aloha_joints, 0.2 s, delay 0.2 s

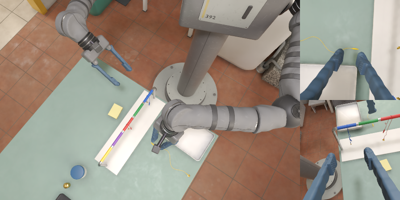R joints -31 51 44 131 -104 99 -79, 333 -333 189, 31 70 -64, 91 -41 0, 60. L joints 78 2 -87 83 -145 96 23, 544 -137 98, 25 -14 -96, -50 -87 0, 28. Camera 645 -149 988, -28 -6 -96, -21 98 0
[1.354, 0.036, -1.522, 1.454, -2.527, 1.680, 0.402, 0.22, -0.541, 0.883, 0.767, 2.285, -1.819, 1.734, -1.376, 0.48]

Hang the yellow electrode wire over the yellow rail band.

[1.383, -0.053, -1.544, 1.227, -2.409, 1.806, 0.511, 0.22, -0.541, 0.882, 0.767, 2.285, -1.818, 1.734, -1.377, 0.48]
